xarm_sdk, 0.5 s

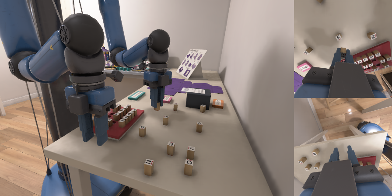R 473 -233 83, 0 0 -100, -98 -21 0, 30. L 484 51 82, 1 0 -100, -45 -89 -1, 17. Base. Camera 743 -431 289, -51 80 -32, 84 54 2
right.set_servo_cartesian([473.2, -233.0, 83.0, -180.0, 0.3, -77.6])
right.set_gripper_position(271)
left.set_servo_cartesian([483.6, 51.0, 81.7, -179.7, -0.4, -26.8])
left.set_gripper_position(154)
base.move(0.0, 0.0, 0.0)

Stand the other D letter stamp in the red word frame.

right.set_servo_cartesian([493.0, -288.5, 82.2, -180.0, -0.3, -77.6])
left.set_servo_cartesian([388.3, -50.4, 78.1, -179.9, -0.1, -69.5])
left.set_gripper_position(0)
base.move(0.0, 0.2, 0.0)
